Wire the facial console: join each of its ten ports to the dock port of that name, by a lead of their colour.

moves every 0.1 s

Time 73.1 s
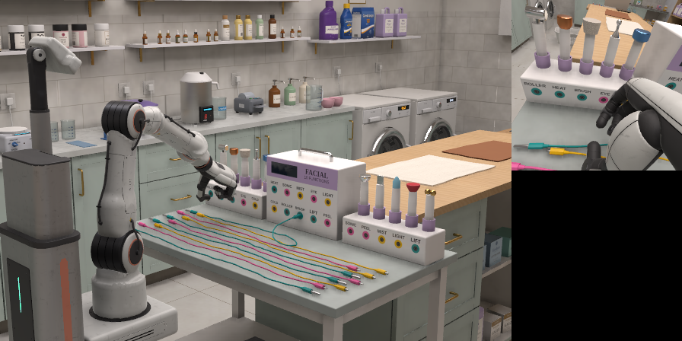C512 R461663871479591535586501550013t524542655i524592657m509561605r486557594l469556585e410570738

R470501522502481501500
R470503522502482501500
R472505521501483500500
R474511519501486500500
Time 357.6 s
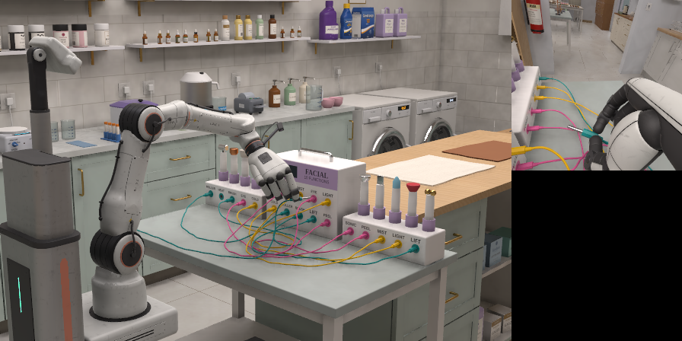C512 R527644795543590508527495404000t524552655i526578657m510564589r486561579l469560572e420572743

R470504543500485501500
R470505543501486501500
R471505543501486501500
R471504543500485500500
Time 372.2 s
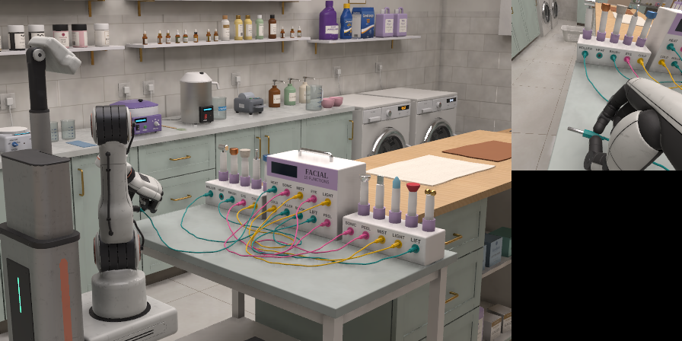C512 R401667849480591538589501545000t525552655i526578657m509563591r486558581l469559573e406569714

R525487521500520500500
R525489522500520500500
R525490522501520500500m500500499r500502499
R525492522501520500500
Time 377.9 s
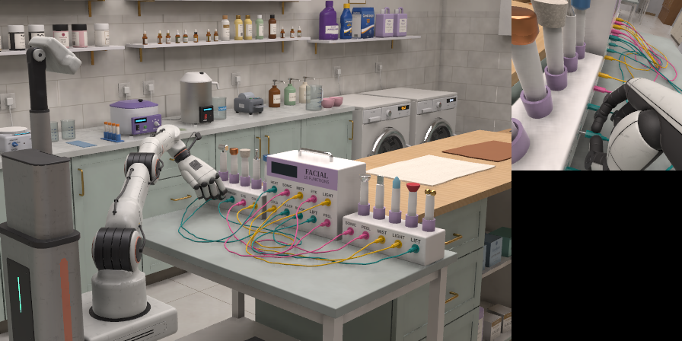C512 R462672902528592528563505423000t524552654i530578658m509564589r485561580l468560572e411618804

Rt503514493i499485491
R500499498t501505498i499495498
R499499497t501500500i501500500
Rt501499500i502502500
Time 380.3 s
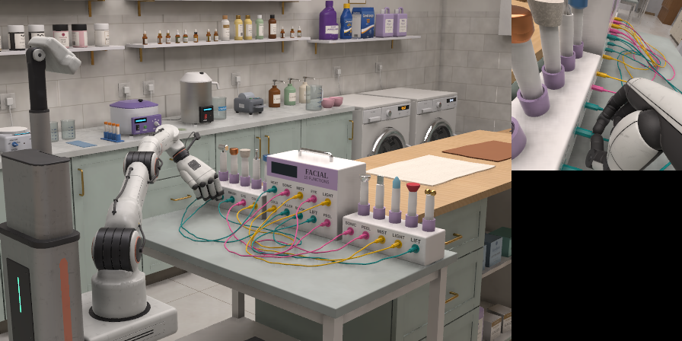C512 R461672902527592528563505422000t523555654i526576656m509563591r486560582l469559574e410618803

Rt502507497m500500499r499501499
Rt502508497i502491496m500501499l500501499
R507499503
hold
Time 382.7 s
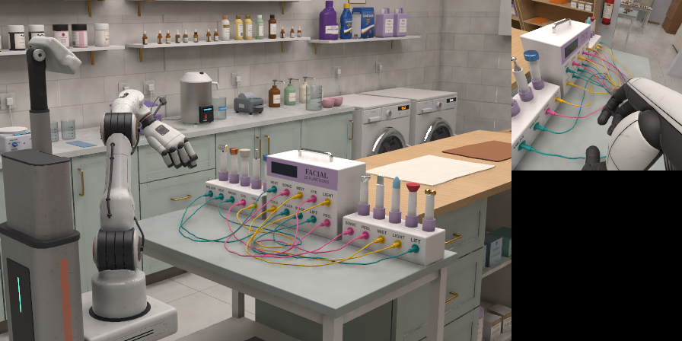C512 R437633872530591530568502427025t523534655i524599656m509562605r486557594l470555585e400582772

R496493494499500500500
hold
hold
hold
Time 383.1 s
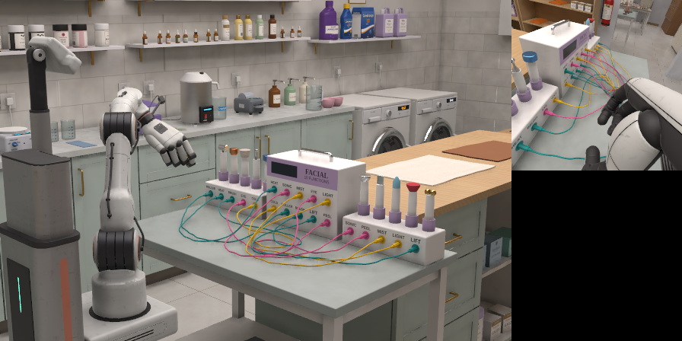C512 R436632872529591529568501427025t523534655i524599656m509562605r486557594l470555585e400582771

hold
R500499498
hold
hold
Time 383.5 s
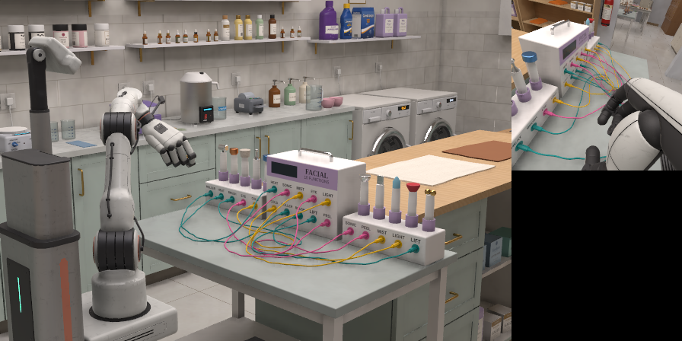C512 R436632872529591529568501427025t523534655i524599656m509562605r486557594l470555585e400582771

hold
hold
hold
hold
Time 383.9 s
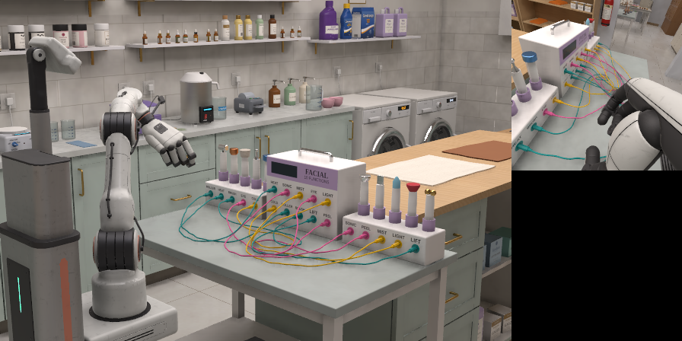C512 R436632872529591529568501427025t523534655i524599656m509562605r486557594l470555585e400582771

done
